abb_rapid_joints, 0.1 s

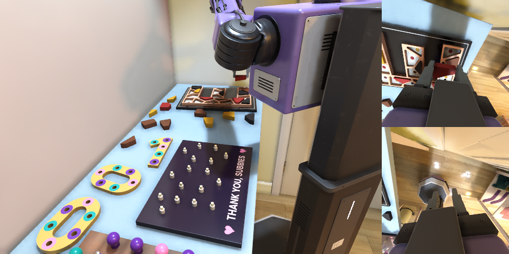R joints 163 0 -21 134 20 -35 -9, 352 -349 143, 0 0 -100, -21 -98 0, 33. L joints 115 -18 36 58 -9 -73 34, 546 -74 106, 0 0 -100, -55 -84 0, 53. Torso joints 742. Base. Camera -458 569 473, 82 -29 -49, -37 -93 -6
T_ROB_R: MoveAbsJ [163.0,0.2,-20.6,134.3,20.2,-34.7,-8.6], vmax, fine, tool0;
T_ROB_R: g_MoveTo 32.8;
T_ROB_L: MoveAbsJ [114.8,-18.2,36.3,57.6,-8.9,-73.1,33.8], vmax, fine, tool0;
T_ROB_L: g_MoveTo 53.2;
Set_torso [741.9];
Set_base [0.0,0.0,0.0];

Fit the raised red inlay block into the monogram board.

T_ROB_R: MoveAbsJ [162.9,0.2,-20.6,134.2,20.2,-34.6,-8.6], vmax, fine, tool0;
T_ROB_L: MoveAbsJ [104.6,-22.1,38.7,43.8,-13.1,-78.7,36.3], vmax, fine, tool0;
T_ROB_L: g_MoveTo 43.2;
